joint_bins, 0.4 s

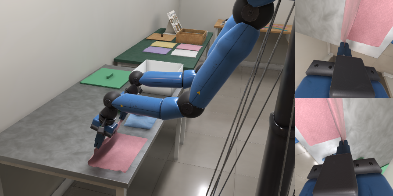R joints -9 18 70 -4 -70 -78, 606 -144 909, 31 -1 -95, 95 -3 31, 2. L joints -9 19 68 -2 -69 -82, 613 139 908, 31 -1 -95, -95 3 -31, 2. Torso joints 841. Base. Camera 117 1211 1612, 24 -89 -38, -96 -28 4

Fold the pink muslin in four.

126 115 134 130 122 129 14 126 114 136 129 122 129 15 128 128 128 128
